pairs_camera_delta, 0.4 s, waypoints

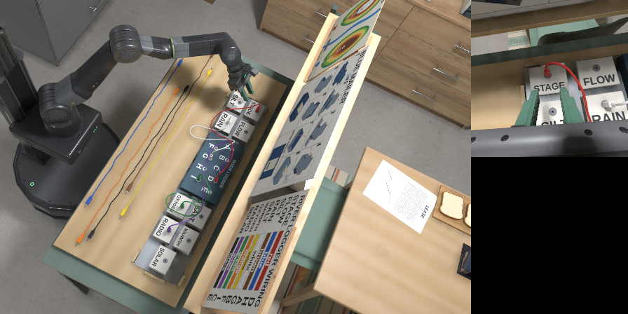R 51 -248 1814, 34 60 73, -47 77 -42, 30. Base. Camera 1667, 16 -40 -90

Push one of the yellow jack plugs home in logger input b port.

position x=-71 y=-43 z=-40 rotation rx=+7.3 ry=-2.3 rz=+27.2 | base forward=+0 left=+0 turn_left=+0.0
